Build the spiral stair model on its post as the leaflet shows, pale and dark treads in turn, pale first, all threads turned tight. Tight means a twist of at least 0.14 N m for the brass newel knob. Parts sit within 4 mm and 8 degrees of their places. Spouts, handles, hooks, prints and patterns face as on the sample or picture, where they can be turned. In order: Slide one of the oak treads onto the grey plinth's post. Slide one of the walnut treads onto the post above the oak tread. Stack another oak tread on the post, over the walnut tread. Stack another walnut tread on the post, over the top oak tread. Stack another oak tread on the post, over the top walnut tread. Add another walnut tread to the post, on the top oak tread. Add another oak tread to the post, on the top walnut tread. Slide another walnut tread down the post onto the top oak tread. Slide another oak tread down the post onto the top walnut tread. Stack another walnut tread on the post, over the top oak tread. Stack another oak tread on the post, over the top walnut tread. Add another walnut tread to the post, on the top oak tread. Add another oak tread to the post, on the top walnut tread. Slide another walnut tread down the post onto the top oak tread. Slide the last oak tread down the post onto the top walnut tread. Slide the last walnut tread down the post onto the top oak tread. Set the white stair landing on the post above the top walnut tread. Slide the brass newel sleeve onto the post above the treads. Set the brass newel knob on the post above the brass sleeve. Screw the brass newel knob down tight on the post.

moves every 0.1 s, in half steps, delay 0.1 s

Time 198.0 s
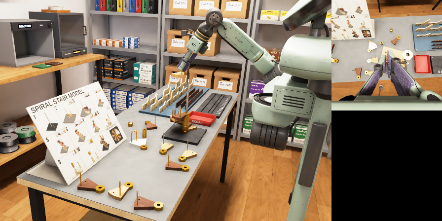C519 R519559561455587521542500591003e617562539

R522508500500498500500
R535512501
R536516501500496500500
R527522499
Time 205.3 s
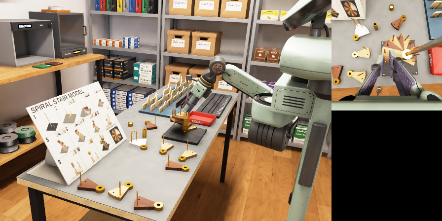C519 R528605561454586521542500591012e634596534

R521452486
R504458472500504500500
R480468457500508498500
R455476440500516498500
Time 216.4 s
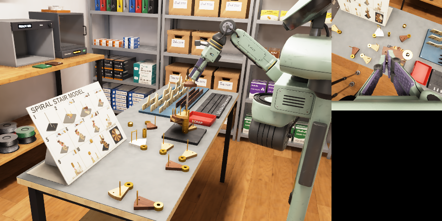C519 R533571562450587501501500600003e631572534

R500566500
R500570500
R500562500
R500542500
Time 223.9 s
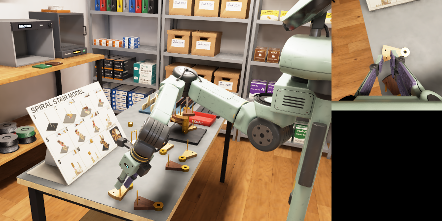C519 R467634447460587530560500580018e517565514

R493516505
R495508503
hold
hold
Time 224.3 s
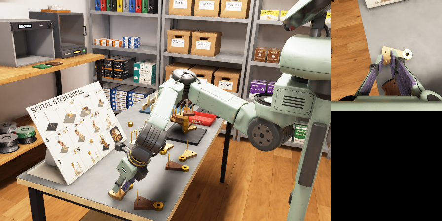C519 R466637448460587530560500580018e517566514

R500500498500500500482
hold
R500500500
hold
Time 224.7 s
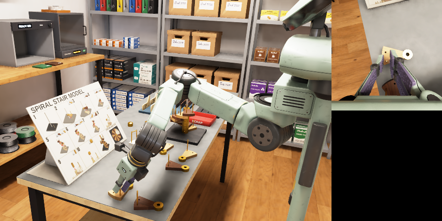C519 R466637448460587530560500580008e517566514

hold
hold
hold
hold
R500488500
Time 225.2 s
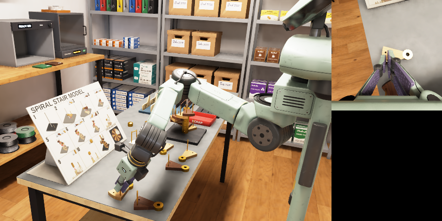C519 R466637448460587530560500580003e517566514

R504474503
R511464516500498500500
R522460533500496500500
R535456552500494500500
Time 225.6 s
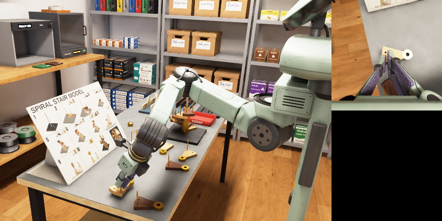C519 R468631450460587529559500580003e521562518

R544450568502490500500
R548446577502488498500
R548448577500486498500
R548448577500484500500
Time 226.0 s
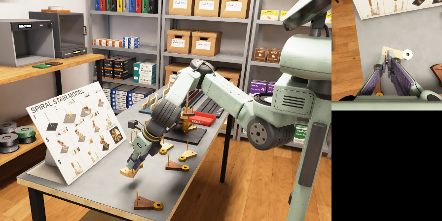C519 R477620464457587526553500585003e543558533

R548450577500484500500
R548450579502482498500
R548450579502480498500e626532542
R548450579500480498500
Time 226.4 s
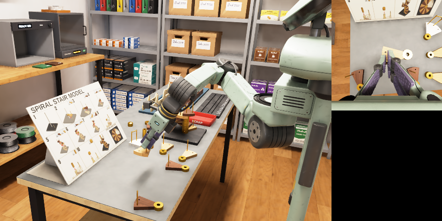C519 R488609481454586520541500591003e571562544

R548450579500480500500
R547450581500478500500
R546452578502478498500
R546452578502476498500
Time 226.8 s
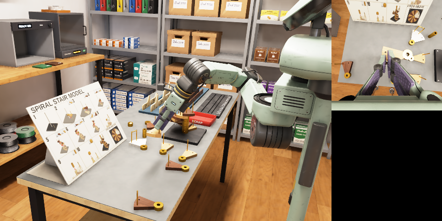C519 R498598498451586512526501597003e596572547

R547450581500474500500
R546452578500476500500
R546452578500476498500
R546450578500474498500e532528492
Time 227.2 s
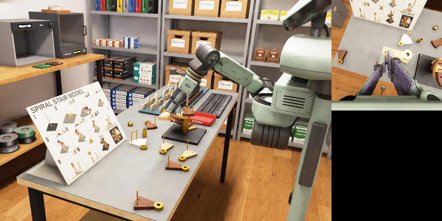C519 R509587515450586503507500600003e611582544

R546450578500474498500e535510491
R545452580502474500500e540488485
R546450578502474500500e538468483
R548450579502474500500e541450478
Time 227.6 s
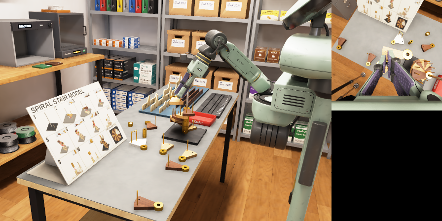C519 R519576532450586493487500599003e619581542

R546450576502476498500e537442477
R544450574502478500500e529436475
R543452572500480500500e524432474
R538458563502484500500e512442480
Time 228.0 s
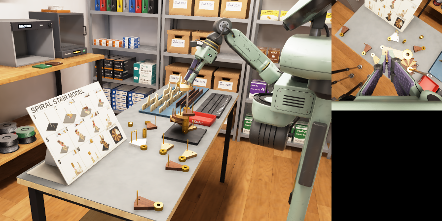C519 R529566549452586484469501595003e626568536

R531468547502488500500e505450483
R518480530502492500500e502468488
R511488518502494500500
R504494509
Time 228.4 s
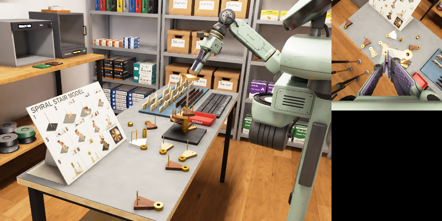C519 R535559558454586481462500592003e626561534

hold
hold
R500500500
hold
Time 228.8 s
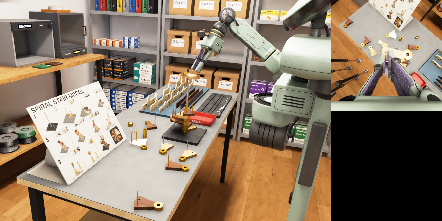C519 R536559559454587481461500592003e626561534

hold
R506504509
R510508520
R516512530e507496495
R518516532e512490490
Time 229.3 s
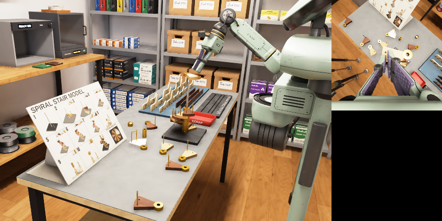C519 R537560562454587480461500592003e626561534

R514520523e514496491
R506524509e511508496
R502526502e508514500
R502522502e508512500
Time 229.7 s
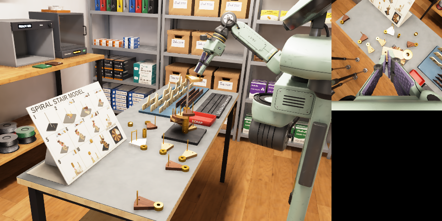C519 R540565566454587480461500592003e629562533

R500516502
R500512500
R500508500500498500500
R500506500
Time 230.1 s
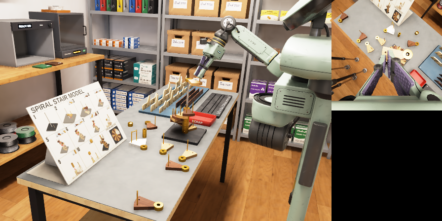C519 R540568566454586481461499592003e630563533

hold
hold
R500498500
hold
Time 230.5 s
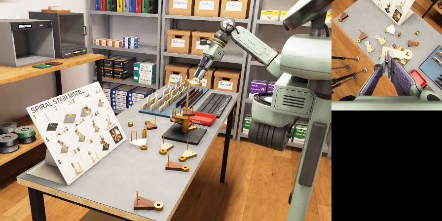C519 R540569566454587480460500592003e630564533

R500504500
R500514500500502500500
R500532500
R500552500
R500560500
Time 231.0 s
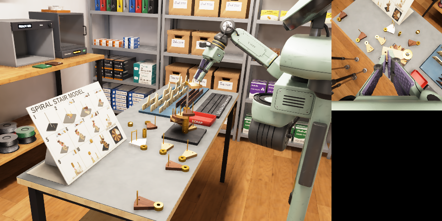C519 R540574566454587480461500592003e632568533

R502556500
R500542500
R500528500
R500516500
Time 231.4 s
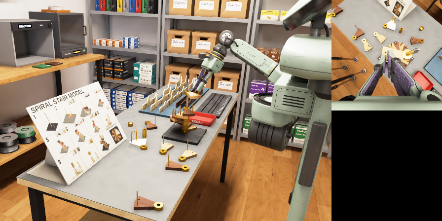C519 R539585566454587480461500592003e634574533

hold
R500500500
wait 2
R500502500
R500506500
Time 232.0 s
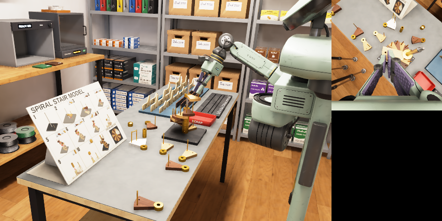C519 R539586566454587480461500592003e634574533

R502510500
R502510498
R500510498
R500510500
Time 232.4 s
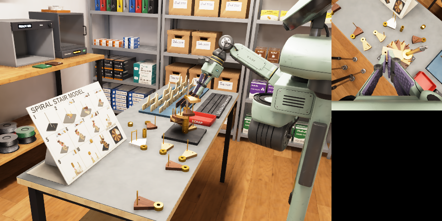C519 R540588566454587481461500592003e635576532

R500508500
hold
hold
hold
R500508500
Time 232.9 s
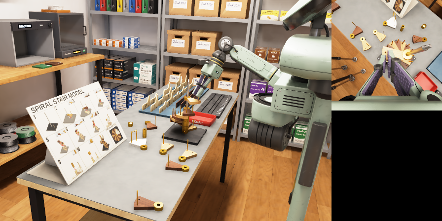C519 R540590566454587480461500592003e635577532

R500520500
R500532500
R500538500
R500534500
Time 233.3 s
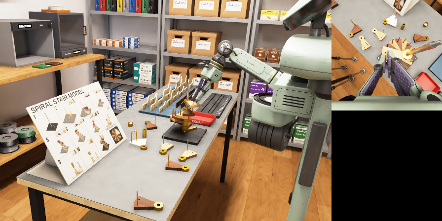C519 R540596566454587480461500592003e636580532

R500528500500502500500
R500518500
R500512502500500500510
R500506502500500500506
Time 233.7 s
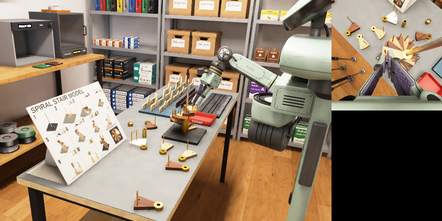C519 R539600566454587481461500592005e637583532

hold
hold
hold
hold
R507488504
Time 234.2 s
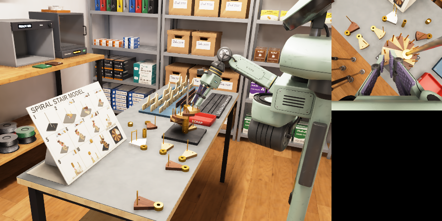C519 R539601566454587481462500592012e637583532

R513476505500500500506
R521460508
R525452509500496500500
R518460500500488500500
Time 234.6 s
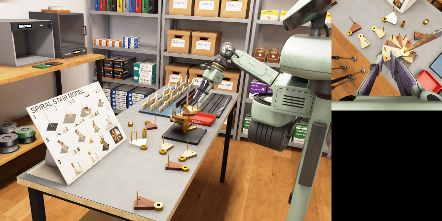C519 R544593567454587480461500592018e637579531

R511470484500478500500e493484503
R507474467500468500500e491484504
R504474452500464500500e494476501
R499480443500464500500e496470497
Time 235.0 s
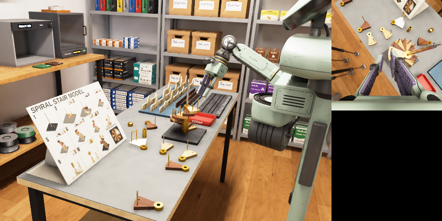C519 R545587561459586471442500582018e636575532

R494490438500464500500e496474497
R486502436500464500500e494476499
R482512435498464500500e491482502
R482516445498470500500e488498508
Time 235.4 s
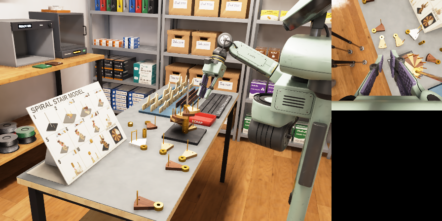C519 R543587547468587461422500563018e635570531

R484518458500478500500e488508510
R487516471500484500500e490508508
R491510482500490500500
hold
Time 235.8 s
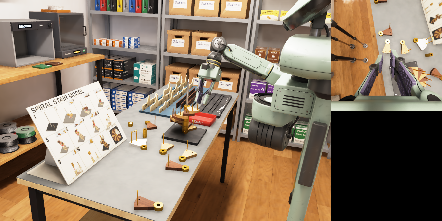C519 R540590540474587458415500552018e633571533

hold
R500500500
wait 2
B500503500
B500507500
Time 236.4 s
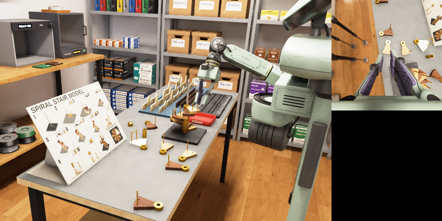C519 R540590540474587458415500552018e633571533

B500513500
B501519500
B501524500
B501528501
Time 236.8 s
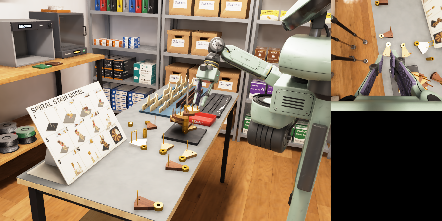C519 R537590534474587458415500552018e629571526

B501531501
B501535500
B501538500
B501540501
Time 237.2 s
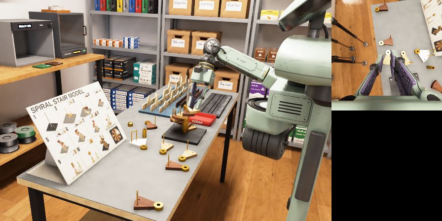C519 R529590522474587458415500552018e621571513

B501542501
B501543500
B501543500
B501540501
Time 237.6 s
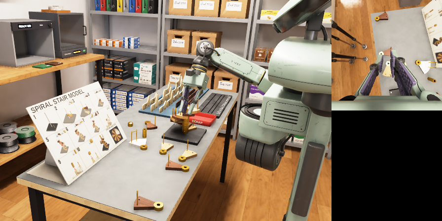C519 R520590506474587458415500552018e612571498

B501540501
B501538500
B501535500
B501531500
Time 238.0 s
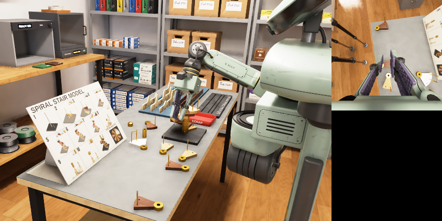C519 R511590491474587458414500552018e603571483

B501527501
B501523501
B500519500
B500513500
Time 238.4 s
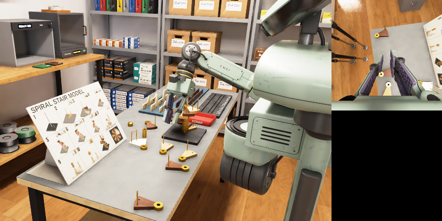C519 R506590482474587458414500552018e599571476

B500507500
hold
hold
hold
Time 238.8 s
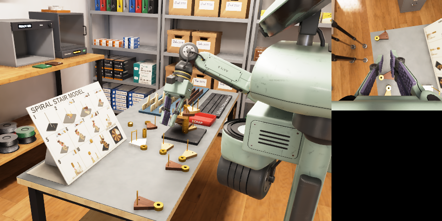C519 R504590478474587458414500552018e597571472

hold
R496506491500496500500
R490512480500490500500
R479524463500480500500
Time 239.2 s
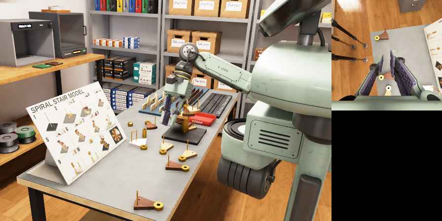C519 R503591477475587457413500550018e596572473

R469536449500472500500
R463546440500468500500
R460552437500464500500
R456558436500462500500e441522529
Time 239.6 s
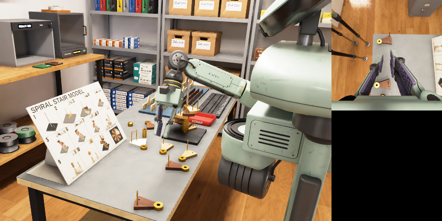C519 R496599466485587453405500530018e587577479

R455556440500462500500e435520528
R456554442500462500500e429522527
R458552447500464500500e426524524
R462550454500464500500e433520519
